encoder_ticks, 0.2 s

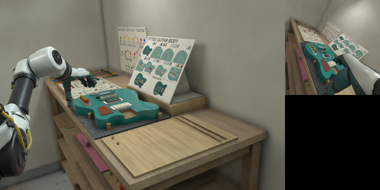R joints 14 -6 102 -29 -64 30, 551 -261 1018, 33 -8 -94, 81 -48 33, 96, tips 15 -12 123, 21 106 124, 4 106 125, -12 106 122, -27 101 104. Torso joints 457. Base. Camera -361 -382 1272, 95 -11 -30, -14 -99 -7
2211,1976,3210,1719,1323,2390,96,15,-12,123,21,106,124,4,106,125,-12,106,122,-27,101,104,457,0,0,2048

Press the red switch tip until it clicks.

done
